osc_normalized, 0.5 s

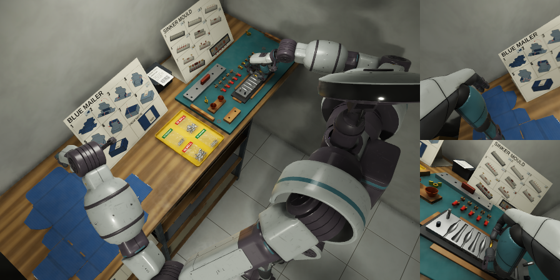R 488 -551 48, 1 0 -100, 99 -10 1, 12, tips 24 35 134, 26 79 136, 9 55 81. L 728 371 264, 0 0 -100, -100 0 0, 119, tips 21 13 152, 30 -130 154, 6 -130 154. Base. Camera 91 633 1342, 26 -47 -84, -86 -52 3

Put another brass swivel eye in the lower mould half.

[-0.001, 0.001, -0.003, -0.011, -0.010, 0.000, 0.80, -0.004, -0.029, 0.009, -0.006, 0.031, 0.005, 0.000, -0.002, -0.005, 0.000, 0.000, 0.000, 0.000, 0.000, 0.000, -1.00, 0.000, 0.000, 0.000, 0.000, 0.000, 0.000, 0.000, 0.000, 0.000, 0.000, 0.000, 0.000]
